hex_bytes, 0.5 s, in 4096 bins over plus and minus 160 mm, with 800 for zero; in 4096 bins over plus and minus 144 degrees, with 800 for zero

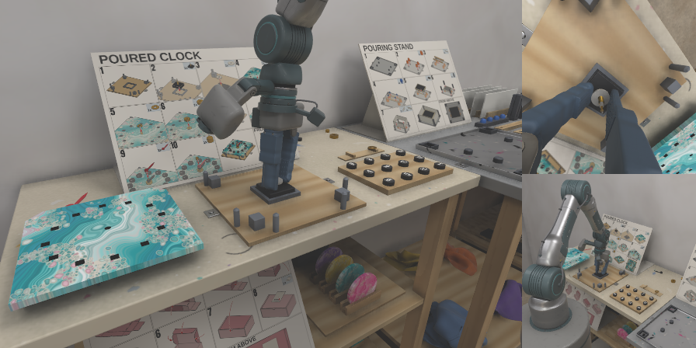R 16 256 559, -8 99 -11, -59 -14 -80, 27. Base. Camera 280, -1 39 92, 100 2 0

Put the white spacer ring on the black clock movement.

7FF801807800800800899800800800
